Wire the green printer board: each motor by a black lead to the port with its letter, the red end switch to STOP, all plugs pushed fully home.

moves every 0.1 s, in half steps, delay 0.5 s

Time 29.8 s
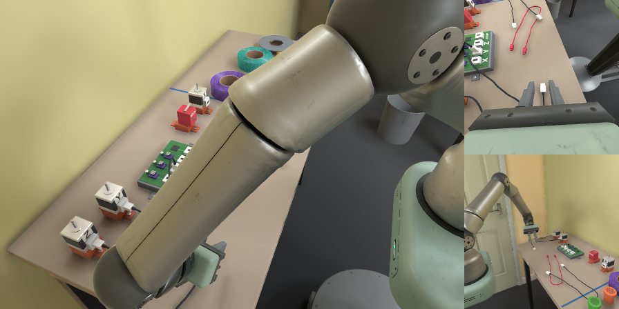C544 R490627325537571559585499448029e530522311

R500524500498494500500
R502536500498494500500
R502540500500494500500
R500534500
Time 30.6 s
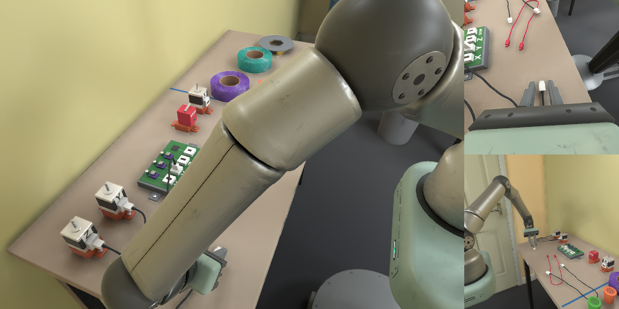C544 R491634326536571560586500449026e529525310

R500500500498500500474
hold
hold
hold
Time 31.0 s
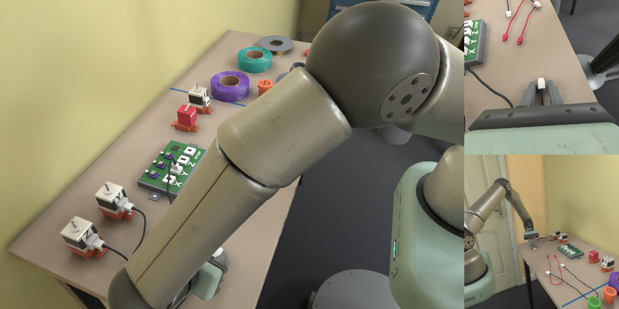C544 R491638325536571560586500449026e527529309

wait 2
R503492506
R506480513
R509464527e512468520
R507452539e517458530
R499446551496500503500e521452537
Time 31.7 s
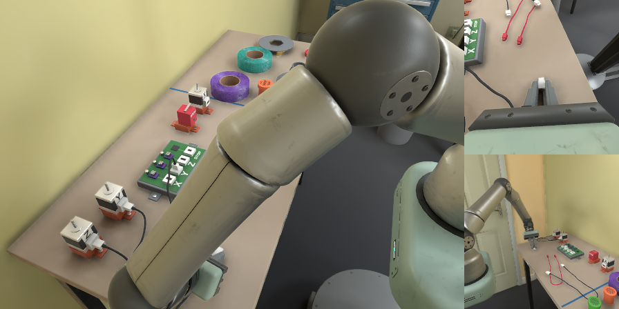C544 R491638325535572560586500449014e527528309

R488446559489500506500
R477448565474498513500
R471452566459496521500
R469454566449496525500
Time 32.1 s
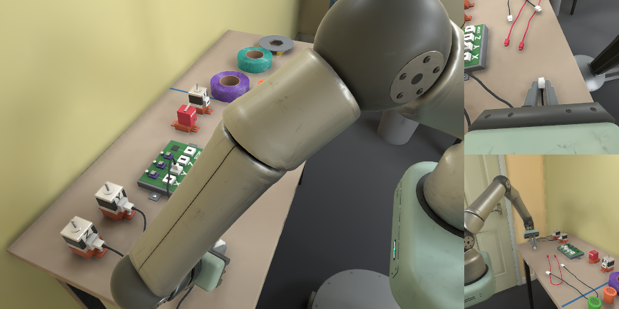C544 R492634329535572560586500449014e529524311

R469456566444496526500
R467462569442496528500
R465470571444496528500
R464484575444494528500
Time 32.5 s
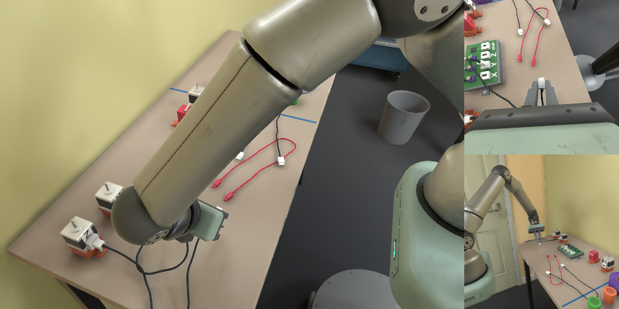C544 R489622341531580552587499450014e535512323

R463494577442494528500
R461500580442496528500e520542641
R463506577444496528500e519562645
R467522569444496528500
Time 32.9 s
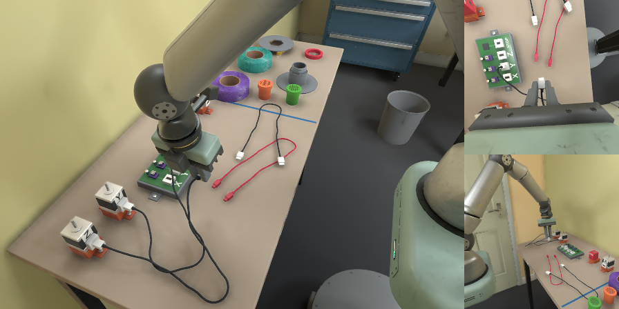C544 R483612356511598515589497454014e547499346

R473538555448496527500
R483552531459496521500
R495556509474498513500
R500544498487498506500
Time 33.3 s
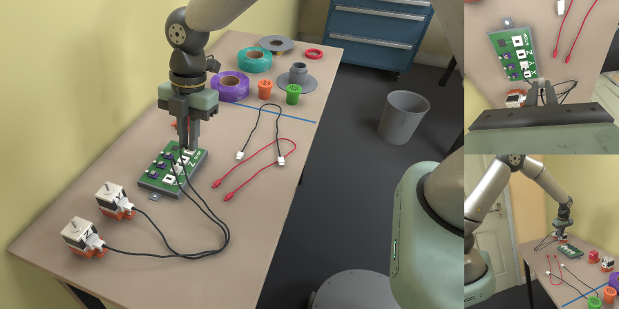C544 R474610374491596473591497459014e553503373

R500526500
R500512500
hold
hold
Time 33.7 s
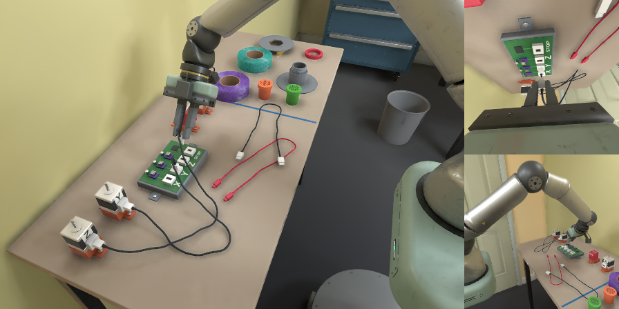C544 R469617386475576440593500462014e555522400

R502510500
R502520500498500500500
R500524500
R498524500
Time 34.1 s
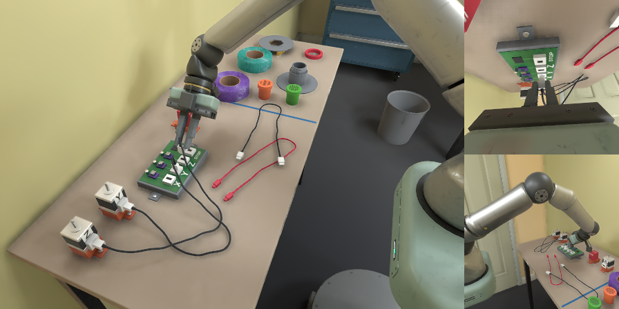C544 R468623386473572435593501463014e555528404

R496522501
R496520501
R504520497
R511524494502502498500
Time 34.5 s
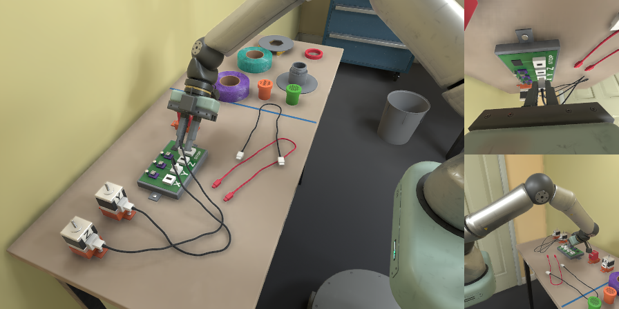C544 R469626386473571435593501463014e554530405

R507524495
R504522497
hold
hold
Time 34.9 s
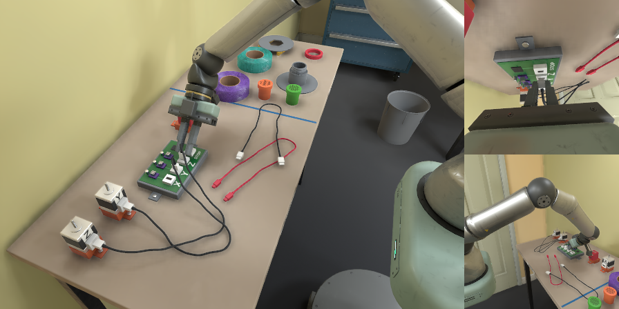C544 R469628386473570434593501463014e553533406

R502510498
R500500498
R500496498
hold
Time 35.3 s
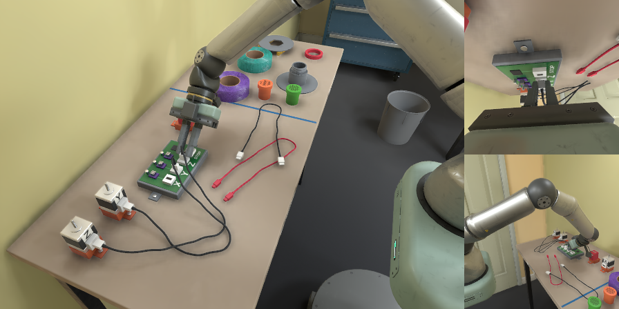C544 R469630386472570434593501462014e554533407

hold
R500500500
hold
hold
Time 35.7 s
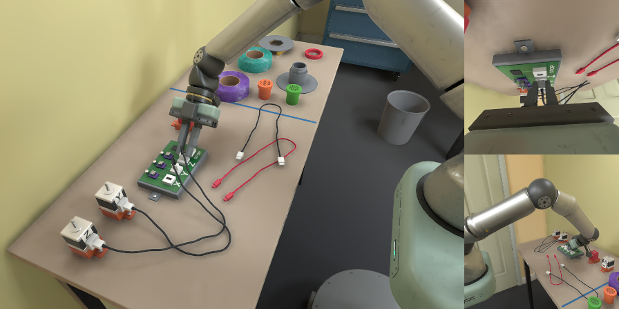C544 R469630386473570434593500462014e553533406

hold
R500500500500500500515
hold
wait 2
R500498502
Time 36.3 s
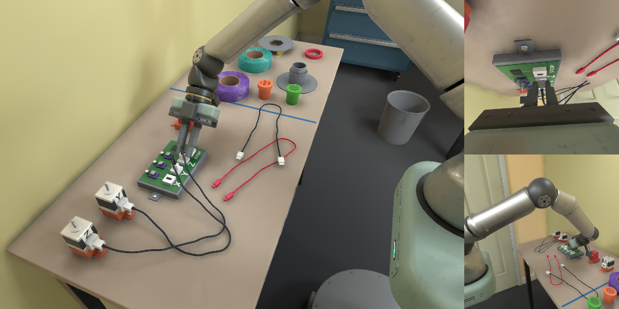C544 R469630386474571435593500463014e553532406

R500492502
R503484506
R506474513
R507466519500498502500
R507460519501494504500
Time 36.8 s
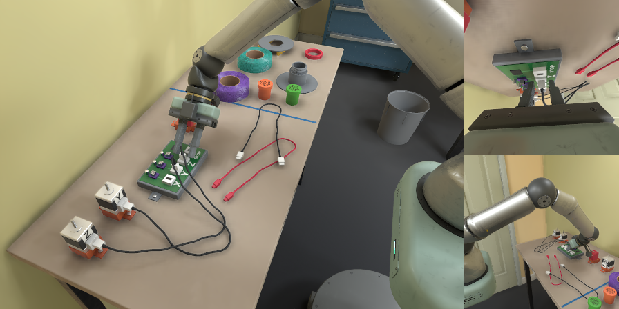C544 R469630386474571435593500463029e553532406

R509456517504482511500
R510454512510460523500
R516458509514442534500
R525468506515432540500
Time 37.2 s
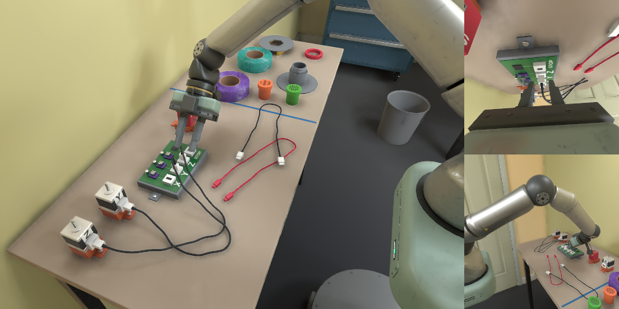C544 R470625388474571435593500463029e554530405

R538478506517426542500
R546488506518426544500e525496514
R550496506518426544500e531496517
R550500506518424544500
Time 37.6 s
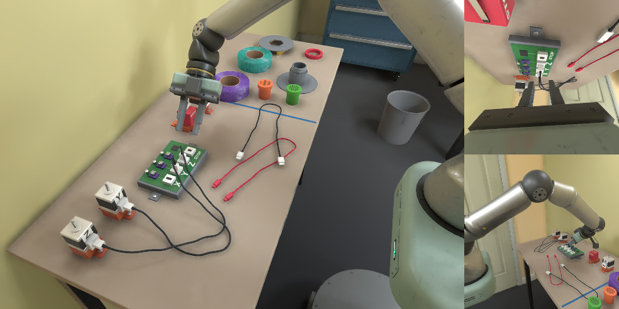C544 R472615391479572433598515485029e557527405

R547502504518424544500
R548508506518426544500
R548512506518424544500
R543518505518424544500
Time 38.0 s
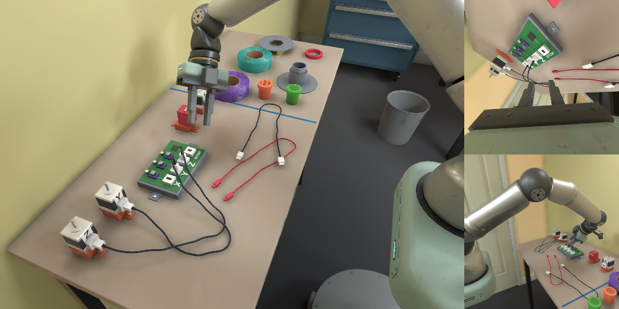C544 R481611393492576435580544541029e562526407

R541524505518426544500
R539528505518426544500e544502519
R533534504518424544500
R525540504518424544500
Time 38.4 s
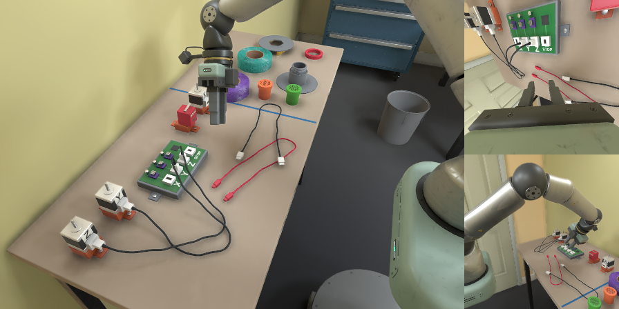C544 R491612394500583444526554580029e569523410

R514540502517428542500
R508538501515432540500
R504532499514440534500
R500520500510458525500
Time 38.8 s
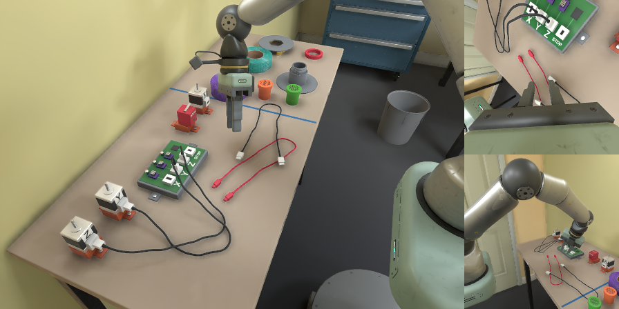C544 R500618395499590457460539583029e578521413

R500510500505478515500
R500504502501492506500
hold
hold
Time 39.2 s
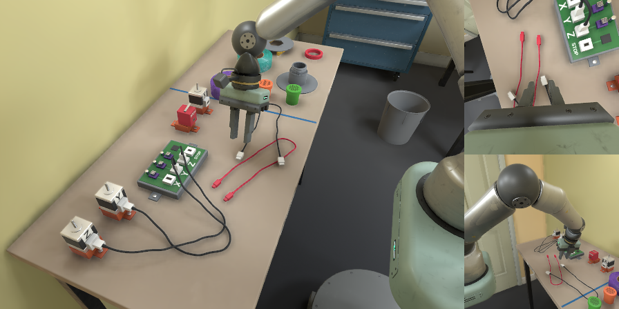C544 R504627395491594466414510550029e586525417

R500500500500500500500
R500504500500500500491
R500516500
R500528500502500500500e493516509
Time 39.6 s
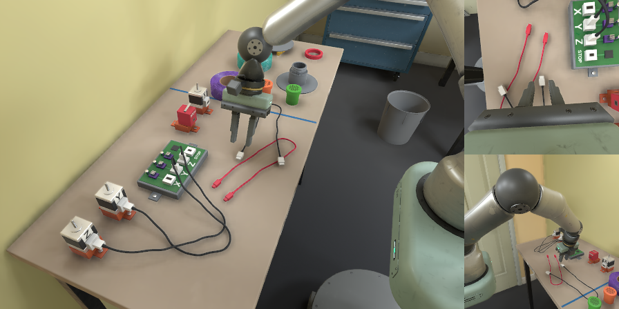C544 R504629396487594468407500536029e589527419

R500538500e490522510
R502538500
R500528500
R500516500
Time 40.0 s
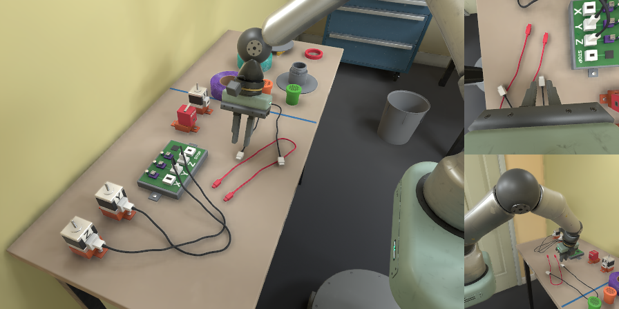C544 R504630396487594468407500536020e588528419

hold
R500502500
R500500500500500500480
hold
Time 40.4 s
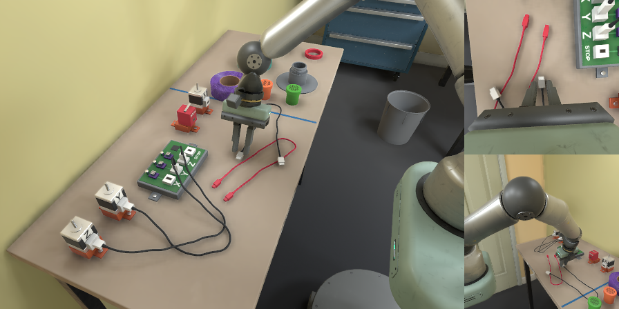C544 R504637395488594468407500536020e586532421

hold
hold
hold
hold
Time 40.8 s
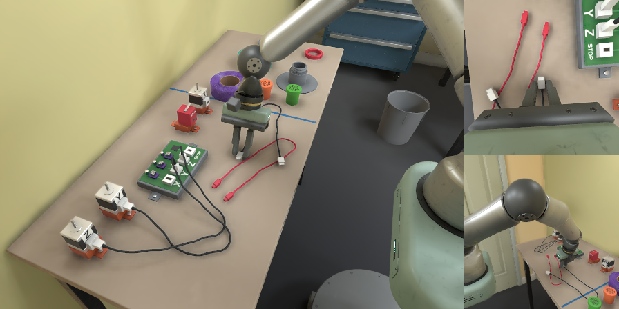C544 R504639395488594468407500536020e585533422

R500492500
R500480500500502500500
R500462500500508500500
R500446500500518500500
R499434504500536500500
R498432511498550500500
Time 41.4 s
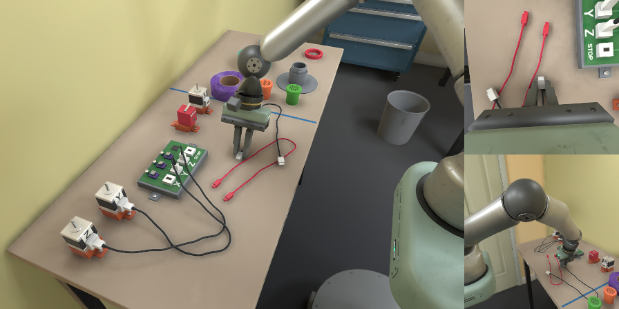C544 R504639396488594468407500536014e585533422

R493450532498558500500
R485474557500562500500
R481498568500564500500
R482510570500564500500
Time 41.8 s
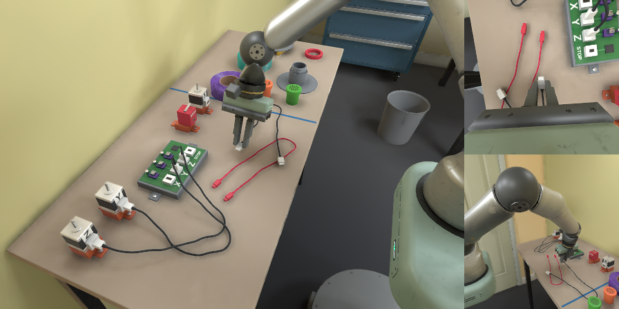C544 R503629396484594470411500546014e588527419

R482516572500564500500
R482516572500564502500
R482516572502564502500e462490480
R484516572502562500500e454494480
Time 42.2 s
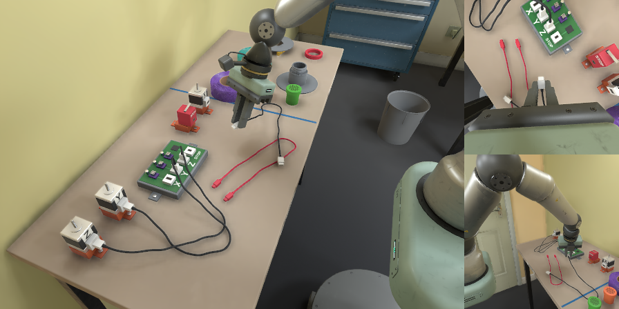C544 R501620405472594480441500581014e592514411

R482518570500560500500
R479520565500556500500
R474522551502542500500
R472524537502526500500
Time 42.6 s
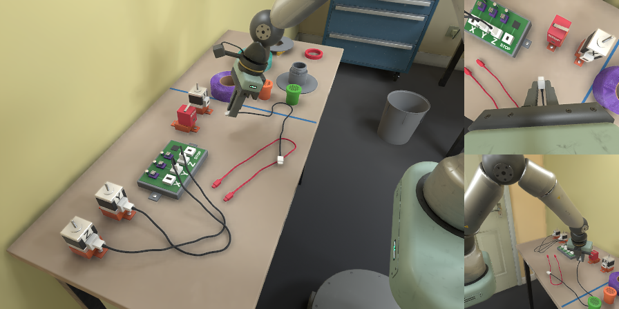C544 R497623421465594495487500599014e586511407

R479518522500512500500
R488510510
R494504503
R498502500
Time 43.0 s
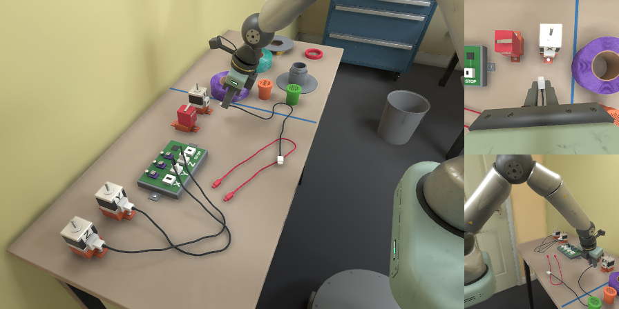C544 R493627436467594510530500595014e575511403

hold
hold
R492500503500502500500
R483500507
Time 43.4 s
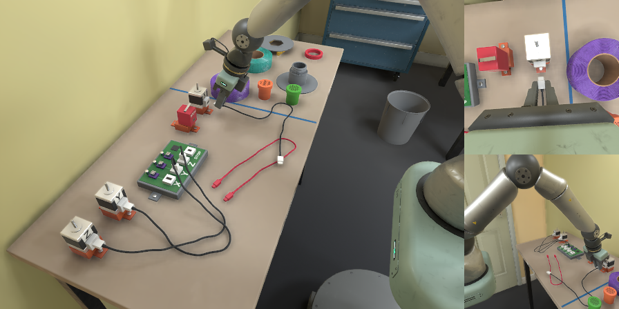C544 R489631440468594513538500592014e568515403

R477500508500502498500
R477500508
R478500502
R479498497
R483498505
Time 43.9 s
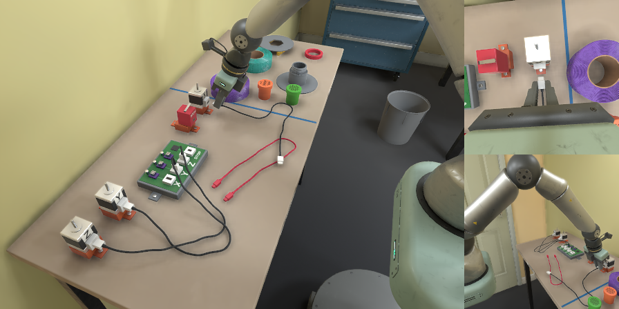C544 R487631440468594513539500592014e567516403

R482498515
R482498511
R484498503
R482498501
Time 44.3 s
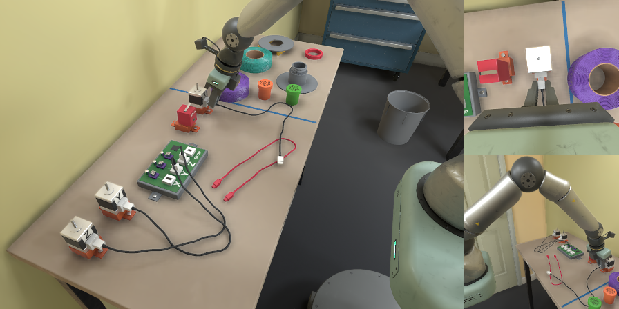C544 R484631442470594513540500592014e564518403

hold
hold
R494500501
R502500500
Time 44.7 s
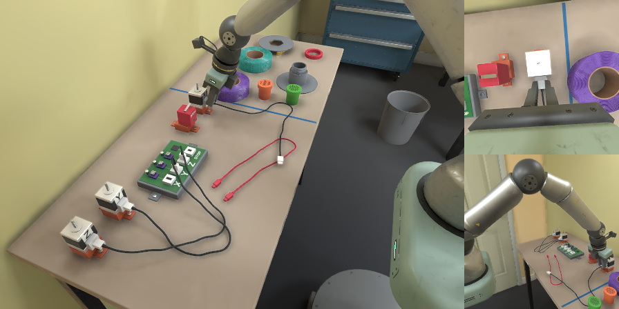C544 R483631442470595512539500592014e564519404

R504500497
R504500497
hold
hold
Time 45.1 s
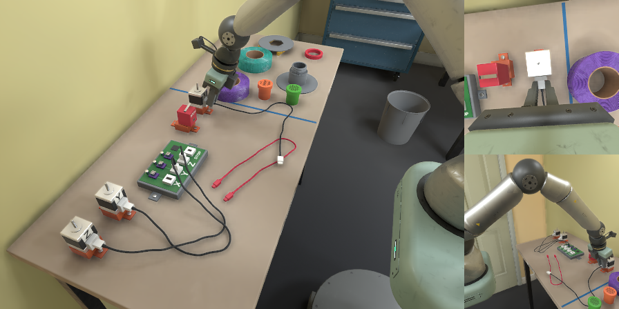C544 R483631442470595513539500592014e563519404

R504500497500500500515
hold
hold
hold
R502492500
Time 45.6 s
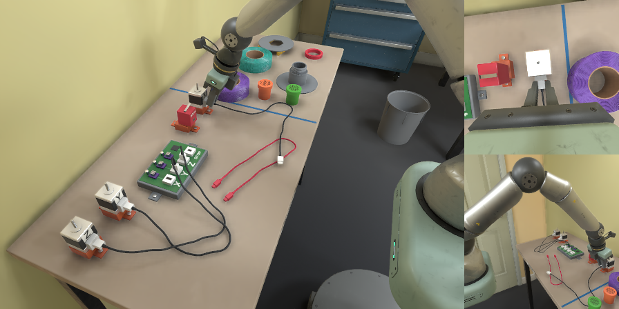C544 R483631442468594514539500592014e564518403

R504480497
R507464483500498500500
R513448457500496500500
R514446429500486500500
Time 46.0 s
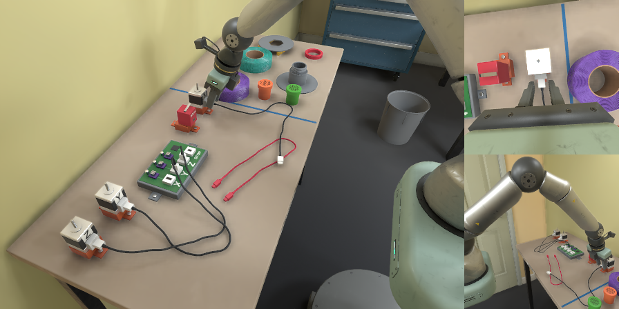C544 R483631442468594514540500592029e564518403

R510456403500470498500
R507466389500458498500
R508470383498448500500
R508472383498444500500e539484501
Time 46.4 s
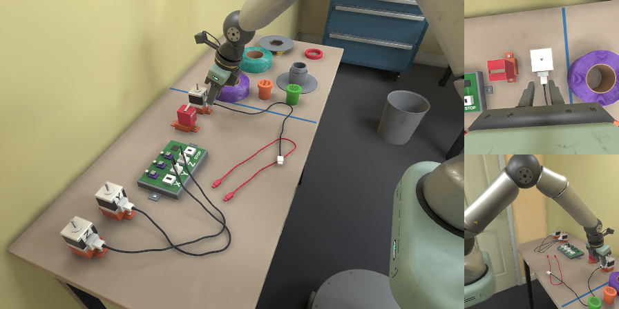C544 R484625439468594514538500592029e566515401

R508478383500442500500e531490503
R508486381500442500500
R508494379498442498500
R507510387498444498500
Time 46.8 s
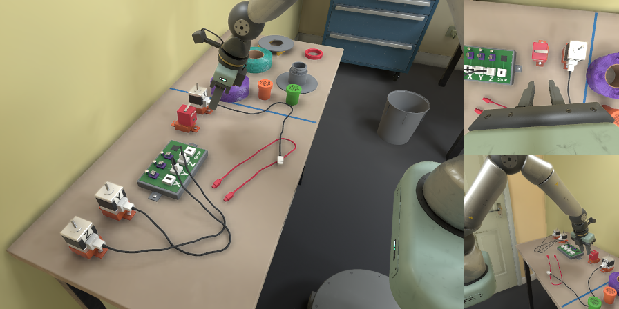C544 R487615417466594505514499599029e573504394

R505534400500444500500
R504556430498444500500
R502572467498448500500
R499566494500458500500
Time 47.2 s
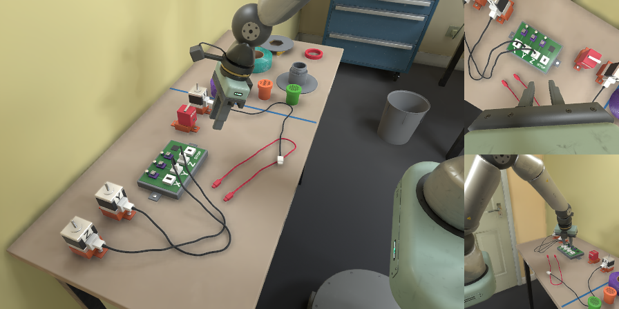C544 R489611391467594491470499596029e579501393

R500546500500472500500
R500524502500486500500
R502508502500494500500
hold
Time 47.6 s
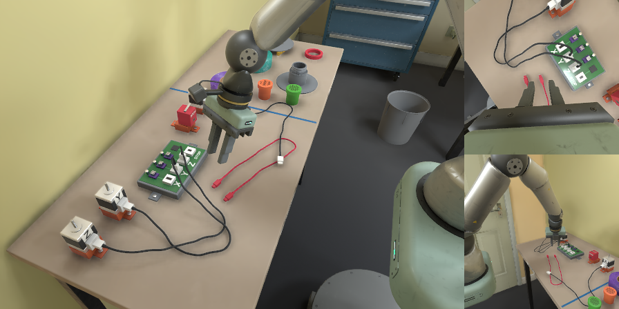C544 R490620372475594477433500574029e575506398

hold
hold
R498512500500502500500
R498524500500504500500
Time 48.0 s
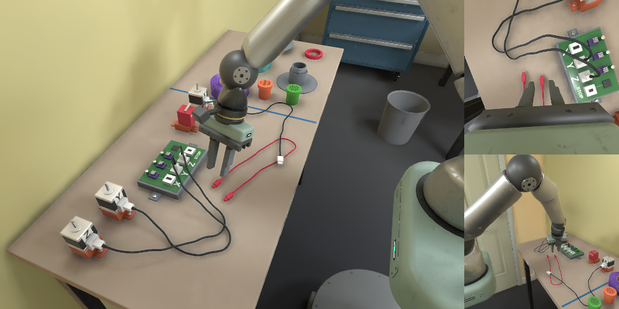C544 R490629372479594473420500560029e570517406

R500534500
R500540500500502500500
R500534500
R500520500
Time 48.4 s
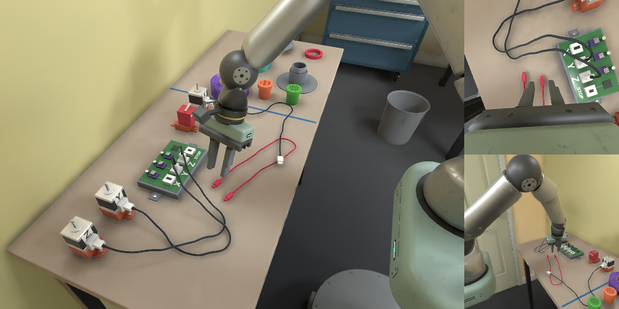C544 R490629372479594473420500560029e570517406

R500508502
hold
hold
R500500498500500500471
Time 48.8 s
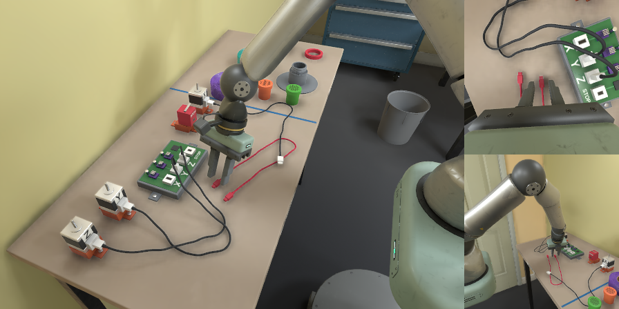C544 R490637372479594473421500562029e567520406

Re503504506
R500500500
hold
hold
hold
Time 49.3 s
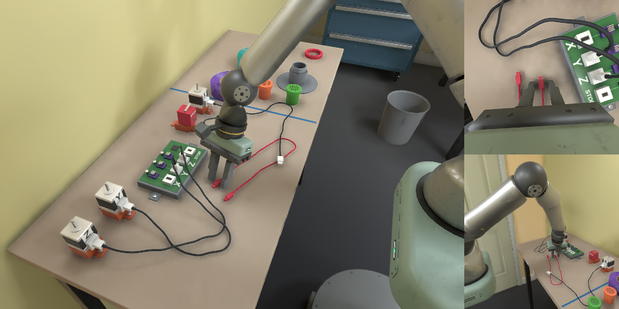C544 R490639372479594473421500562029e565522407

R500488500
R500470500500502500500
R500442500500510500500
R500418500500522500500
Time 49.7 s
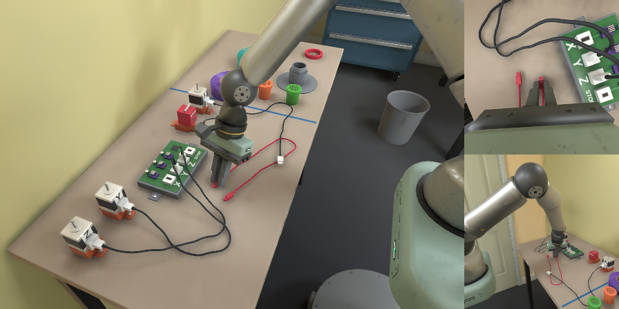C544 R490639372479594473421500562010e565522407

R500402502500538500500
R498398513498550500500
R496424547498556500500
R490458585500556500500
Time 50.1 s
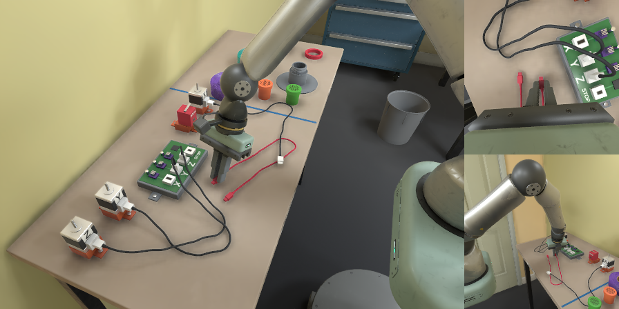C544 R490634372478594473423500563010e567520407

R486484606500558500500
R486498610500558500500
R488514610500558502500
R490528605502558502500
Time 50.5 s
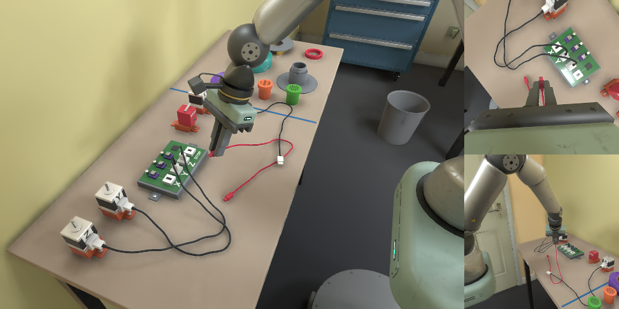C544 R489613374471594481446500584010e576504396

R489548591502556500500
R489568575502552500500
R484574549502542500500
R480568524500528500500
